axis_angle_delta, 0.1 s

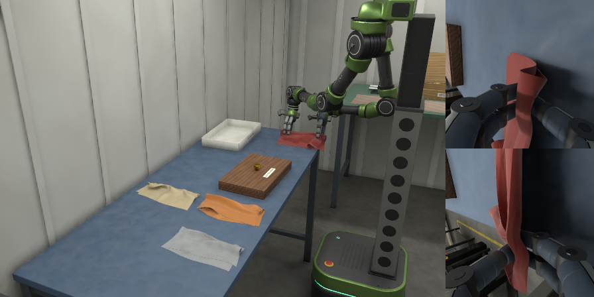R 304 -66 905, 0 74 -67, 1 -67 -74, 0, tips 0 -8 145, 12 4 147, -12 5 147. L 477 -64 903, -1 76 -65, 0 -65 -76, 0, tips 0 11 145, 12 -3 145, -12 -3 147. Base. Camera -110 2044 1690, 39 -84 -38, -91 -42 -1

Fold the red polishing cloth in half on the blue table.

right position: -0.1 0.0 -0.1; gripper: 0.0; thumb: 0.0 -0.4 -0.2; index: 0.0 0.7 -0.2; middle: 0.0 0.7 -0.1
left position: 0.1 0.0 0.0; rotation: -0.89 -0.39 -0.23 0.1; thumb: 0.0 0.2 -0.3; index: 0.0 -0.9 0.0; middle: 0.0 -0.8 -0.2
base: 0.0 0.0 0.0
